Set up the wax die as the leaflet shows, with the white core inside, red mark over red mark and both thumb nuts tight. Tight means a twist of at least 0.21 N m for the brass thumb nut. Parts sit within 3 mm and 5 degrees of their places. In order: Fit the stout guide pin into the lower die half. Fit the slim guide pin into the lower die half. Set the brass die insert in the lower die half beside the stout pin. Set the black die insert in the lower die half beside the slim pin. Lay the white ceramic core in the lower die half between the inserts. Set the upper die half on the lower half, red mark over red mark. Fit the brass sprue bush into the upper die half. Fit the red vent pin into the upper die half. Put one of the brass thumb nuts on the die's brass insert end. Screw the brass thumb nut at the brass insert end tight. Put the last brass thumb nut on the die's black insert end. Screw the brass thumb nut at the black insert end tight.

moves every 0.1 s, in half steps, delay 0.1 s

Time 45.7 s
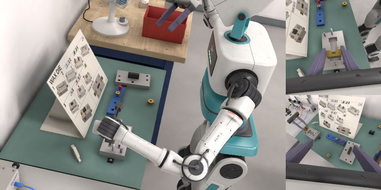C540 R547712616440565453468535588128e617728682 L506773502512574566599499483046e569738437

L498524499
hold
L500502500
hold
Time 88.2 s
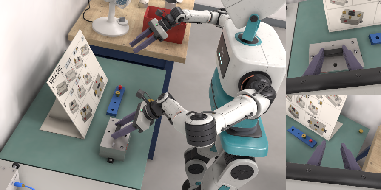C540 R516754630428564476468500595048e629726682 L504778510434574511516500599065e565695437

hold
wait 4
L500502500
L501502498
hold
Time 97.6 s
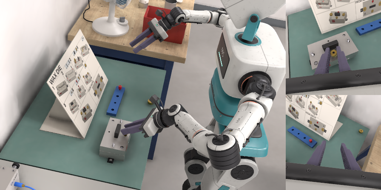C540 R516754630428564476468500595048e629726682 L514774510433568530541500591021e582701423

L500512500
L500512500
L500510500
L500508500
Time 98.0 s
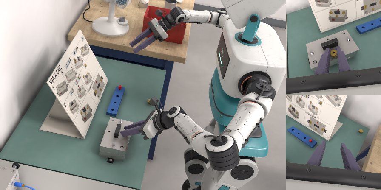C540 R516754630428565476468500595048e629726682 L514777510433568531541500591021e582702423

L500506500
hold
hold
L500504500500500500511
hold
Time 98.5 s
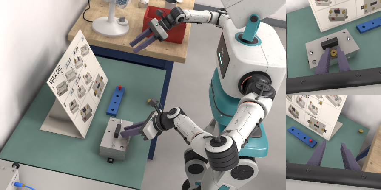C540 R516754630428564476468500595048e629726682 L514778510433568530541500591021e581703423

hold
hold
hold
hold
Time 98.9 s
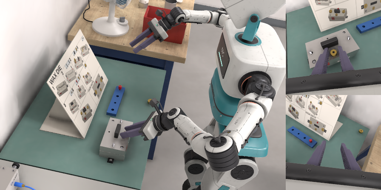C540 R516754630428564476468500595048e629726682 L514778510433568530541500591032e581703424

hold
hold
L503476500
L503454505498502499500
L501454531498506496500
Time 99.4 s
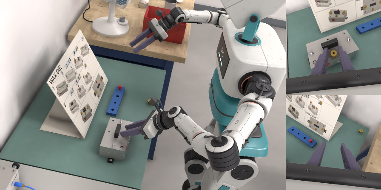C540 R516754630428565476468500595048e629726682 L514775510433568530541500591032e582702423

L497464562498512496500
L494470585497514495500
L492472596497516495504e427468562
L493476602497518495500e431468568
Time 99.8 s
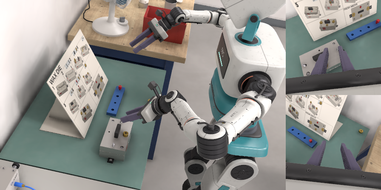C540 R516754630428565476468500595048e629726682 L513767524438571535550500587032e574698429

L493482602497520495500e438474571
L493490602497518495500e442478579
L493496602497518495500e448480581
L493502602497520495500e455486582
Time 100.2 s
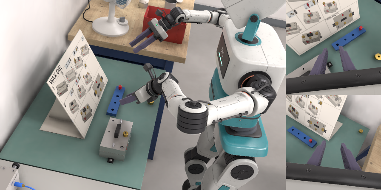C540 R516754630428565476469500595048e629726682 L511764546447574541561500579036e559691446

L491502601497520495500e461490587
L494508595497516495500e468496582
L494516587497516498500e474504577
L494520577497514498500
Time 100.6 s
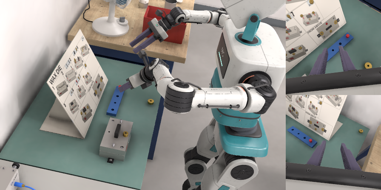C540 R516754630428565476469500595048e629726682 L510765568456578545571500570036e550689465

L495524567497512498500
L495524567497512498500
L494526565497512498500
L495526560498512499500
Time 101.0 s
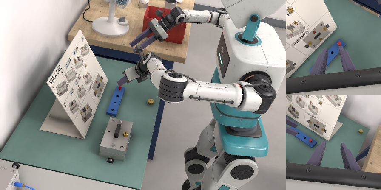C540 R516754630428565476469500595048e629726682 L508770584462580546578500563036e547692480

L497522552498510499500e498512550
L498512532498506499500
L497502510500502500500
L500500500
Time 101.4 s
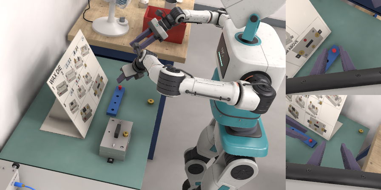C540 R516754630428565476468500595048e629726682 L508774593466581547582500558036e546695491

hold
L500504500
L495522506
L491542511
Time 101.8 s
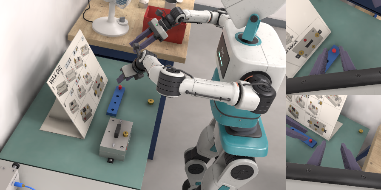C540 R516754630428564476468500595048e629726682 L508775593466581548581500558036e546695491

L490546513
L491538511
L493530509
L495524506
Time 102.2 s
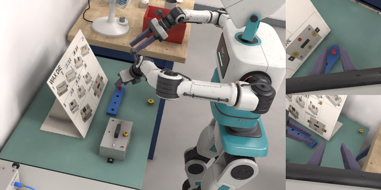C540 R516754630428565476468500595048e629726682 L506784595466581548581500558036e546701495

L498514503
hold
hold
L499500502500500500464
hold
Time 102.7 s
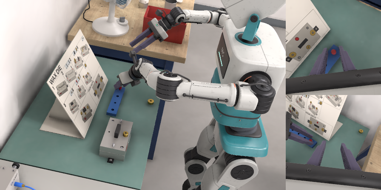C540 R516754630428564476468500595048e629726682 L505787596466581548581500558036e546704496

hold
hold
hold
hold
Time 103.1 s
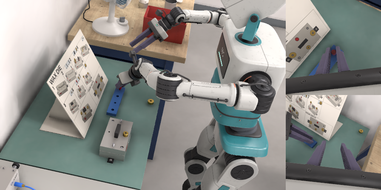C540 R516754630428564476468500595048e629726682 L505787596466581548581500558015e546704497

hold
hold
L500480497
L500462490500498500500
L496456463500490500500
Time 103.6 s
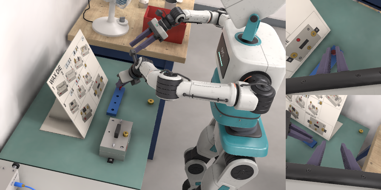C540 R516754630428564476468500595048e629726682 L505784596466581548581500558015e546703496

L493458435500482500500e498460445
L489456417500478500500e501456434
L490456410500476500500e506458428
L491462403498474499500e510468426
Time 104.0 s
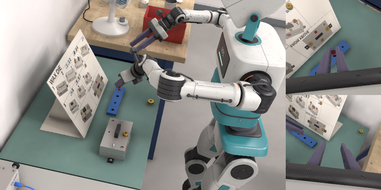C540 R516754630428564476468500595048e629726682 L503774581459580543573500569015e546695485

L489468399498472499500e515470427
L488482396498472499500e516482431
L489496392498472499500e521488429
L489502392498470499500
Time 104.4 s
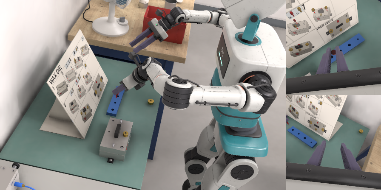C540 R516754630427564476468500595048e629726682 L501768559451581534557500582015e549689469

L490502394500470500500
L491500403500474500500
L491502411498478499500e526496449
L493502423498480499500e522494463
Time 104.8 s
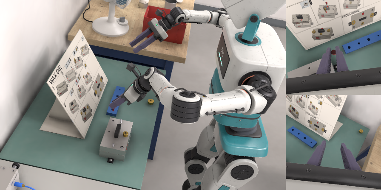C540 R516754630428564476468500595048e629726682 L499769537446581524539499592015e555689454

L494502431498480499500e520500465
L494504434500482500500e521504468
L494504434500482500500e523504465
L494502437500482500500e522502469
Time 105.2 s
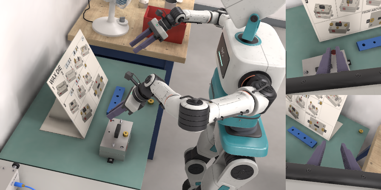C540 R516754630428564476468500595048e629726682 L498769521443581515526500597015e560689446

L497504443500484500500e519498477
L496510466e510504487
L499512489
L498510499
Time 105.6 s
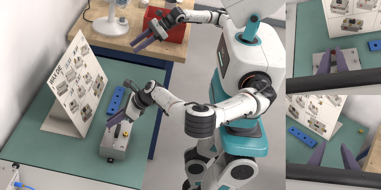C540 R516754630428564476468500595048e629726682 L497771511442581510517500599015e564689440

hold
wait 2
L502502501
L503508502
L502510501
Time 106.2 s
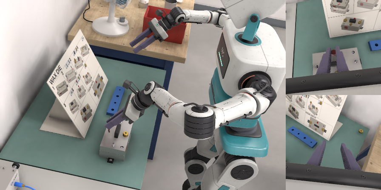C540 R516754630428564476468500595048e629726682 L497772511442581510517500599015e564690440

L500506500
L500504500
L500506500
L499506502
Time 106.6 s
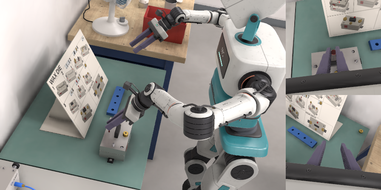C540 R516754630428564476468500595048e629726682 L497773512442581510517500599015e563691440

L500508500
L500510500
L500512500500498500500
L500512500
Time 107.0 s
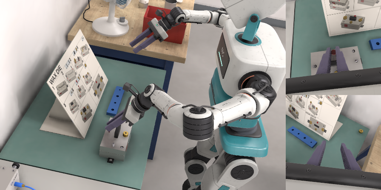C540 R516754630428564476468500595048e629726682 L497775512442581510517500599015e563692440

L499512502
L500512500
L500510500
L500508500
